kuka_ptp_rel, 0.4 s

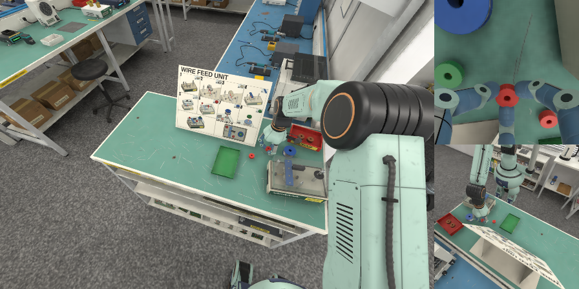R joints -14 45 85 -2 43 -125, 543 146 857, 0 1 -100, -77 64 0, 19, tips 0 -17 146, 15 9 146, -15 9 146. Torso joints 284. Base. Camera 41 232 1525, 55 18 -82, 31 -95 0

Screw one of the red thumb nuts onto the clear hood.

PTP_REL {A1 -0.02, A2 -1.16, A3 0.52, A4 0.02, A5 0.61, A6 -1.51}
GRIP(3.9)
